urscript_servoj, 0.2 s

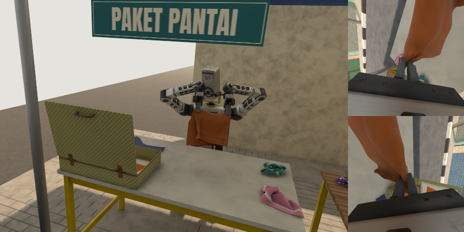R joints 124 32 -81 98 84 -96 -24, 490 -111 386, 68 -1 -74, 74 -1 68, 9. L joints 141 27 -103 96 97 -80 -23, 492 84 386, 68 0 -73, -73 1 -68, 7. Torso joints 324. Base. Camera 2071 -151 808, -96 -7 -28, -9 99 6
servoj([2.1707, 0.5574, -1.4164, 1.7168, 1.4611, -1.6714, -0.4194]) # right
rq_move(233) # right
servoj([2.4619, 0.4672, -1.7976, 1.6710, 1.6866, -1.3968, -0.4024]) # left
rq_move(238) # left
set_torso([0.324])
set_base([0.000, 0.000, 0.0000])

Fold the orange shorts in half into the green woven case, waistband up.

servoj([2.1777, 0.5293, -1.4196, 1.7165, 1.4260, -1.6535, -0.4028]) # right
rq_move(243) # right
servoj([2.4773, 0.5088, -1.8039, 1.7097, 1.6563, -1.3870, -0.3921]) # left
rq_move(241) # left
set_torso([0.325])
set_base([0.000, 0.000, -0.0002])
